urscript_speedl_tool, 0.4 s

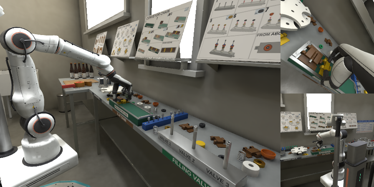R -111 318 978, 7 98 -20, 85 5 52, 21, tips 24 38 154, 24 95 156, 9 64 89, -14 61 80, -31 60 72. Base. Camera 364, 0 25 97, 100 -1 0

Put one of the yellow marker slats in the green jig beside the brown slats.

speedl(in_tool([0.014, -0.004, -0.001, -0.07, 0.02, 0.02]), a=5)
rq_move(245)
set_thumb([0.000, 0.000, 0.000])
set_index([0.000, 0.000, 0.000])
set_middle([0.000, 0.000, 0.000])
set_ring([0.000, 0.000, 0.000])
set_little([0.000, 0.000, 0.000])
set_base([0.000, 0.000, 0.000])
